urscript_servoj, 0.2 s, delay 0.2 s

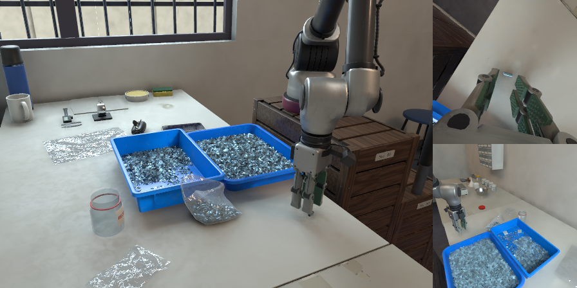R joints -60 38 118 1 25 127, 553 300 37, -2 -1 -100, 93 37 -2, 34. Camera 1035 818 477, -39 -82 -41, -91 42 2
servoj([-1.0533, 0.6558, 2.0648, 0.0241, 0.4426, 2.2240])
rq_move(178)

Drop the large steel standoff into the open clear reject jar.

servoj([-1.0530, 0.6769, 2.0565, 0.0260, 0.4314, 2.2204])
